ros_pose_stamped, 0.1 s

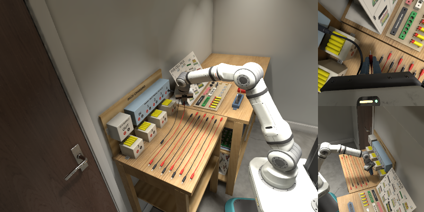R 529 -409 106, 5 -34 -94, -99 -14 0, 10. Base. Camera 454 681 821, 18 -81 -55, -98 -14 -12
pose: {position: {x: 0.5292, y: -0.4093, z: 0.1063}, orientation: {x: 0.745, y: -0.644, z: 0.133, w: 0.115}}
gripper: {position: 0.0096}
base: {forward: 0.0000, left: 0.0000, turn_left: 0.000}

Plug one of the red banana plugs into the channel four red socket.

pose: {position: {x: 0.5340, y: -0.4001, z: 0.1321}, orientation: {x: 0.798, y: -0.577, z: 0.143, w: 0.103}}
gripper: {position: 0.0003}
base: {forward: 0.0001, left: 0.0000, turn_left: 0.000}
